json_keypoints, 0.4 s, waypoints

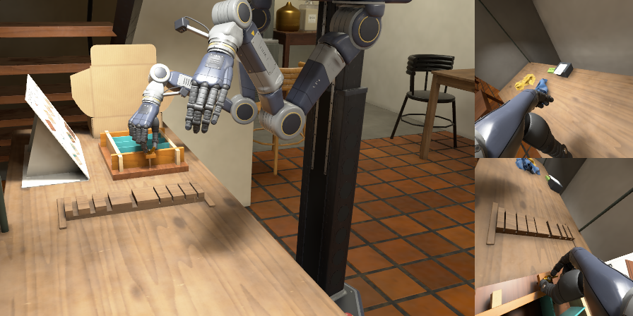R 435 -280 848, 0 0 -100, 83 55 0, 6, tips 30 32 123, 15 63 125, 7 44 75, -10 40 66, -21 39 59. L 554 196 1071, 9 -12 -99, -74 -67 2, 96, tips 15 12 123, 21 -106 124, 4 -106 125, -13 -107 122, -28 -104 102. Base. Camera 1082 1003 1328, -58 -74 -34, -79 61 3
{"right": {"points": [434.3, -279.7, 967.8, 423.6, -287.5, 847.8, 445.6, -272.9, 847.8], "thumb": [29.6, 32.1, 123.0], "index": [15.1, 63.3, 125.0], "middle": [6.5, 43.7, 74.6], "ring": [-9.5, 40.3, 65.8], "little": [-21.3, 39.1, 59.4]}, "left": {"points": [543.1, 210.4, 1189.3, 511.2, 156.4, 1071.7, 596.8, 234.7, 1069.8], "thumb": [15.1, 12.0, 123.1], "index": [21.1, -105.7, 124.2], "middle": [4.0, -106.2, 125.3], "ring": [-12.5, -106.9, 121.6], "little": [-28.1, -104.4, 102.2]}, "base": [0.0, 0.0, 0.000]}

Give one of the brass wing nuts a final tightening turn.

{"right": {"points": [433.5, -278.9, 968.6, 423.3, -285.5, 848.5, 444.2, -271.3, 848.6], "thumb": [26.6, 33.3, 123.1], "index": [14.6, 64.9, 125.4], "middle": [6.5, 43.7, 74.7], "ring": [-9.6, 40.4, 65.4], "little": [-21.0, 39.3, 59.0]}, "left": {"points": [541.4, 212.2, 1189.8, 509.7, 157.9, 1072.2, 595.3, 236.2, 1070.3]}, "base": [-0.1, 0.0, 0.000]}
